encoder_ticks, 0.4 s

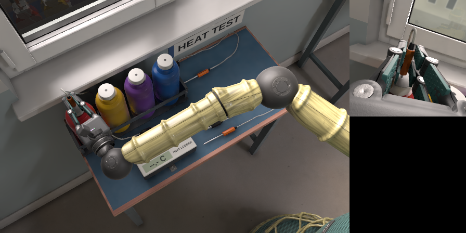R joints 106 -7 72 69 18 80 103, 972 286 296, 99 -13 4, -13 -99 0, 16. Torso joints 448. Base. Camera 449 388 1195, 28 -29 -92, -71 -70 0
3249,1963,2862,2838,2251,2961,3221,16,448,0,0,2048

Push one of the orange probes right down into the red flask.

3234,1960,2855,2836,2248,2962,3231,0,447,0,0,2048
